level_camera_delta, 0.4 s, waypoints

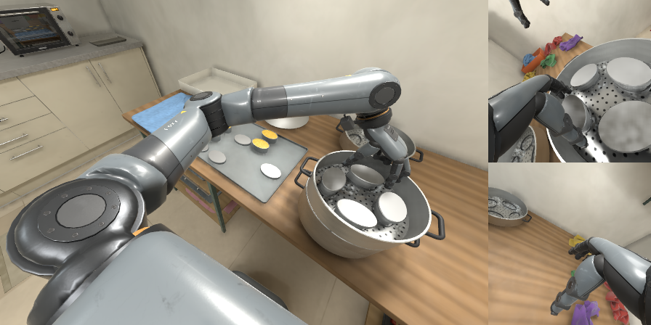R 556 192 9, 0 100 0, 82 -1 58, 96, tips 17 -13 122, 29 106 123, 6 107 125, -18 107 121. L 335 349 271, 2 100 -1, -78 2 62, 92, tips 17 7 124, 28 -100 125, 6 -101 125, -13 -40 66. Base. Camera 501, 0 76 66, 100 0 0

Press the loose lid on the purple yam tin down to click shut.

L500486499500500500489t500491500i499507500m500508500r500500500 B500500500
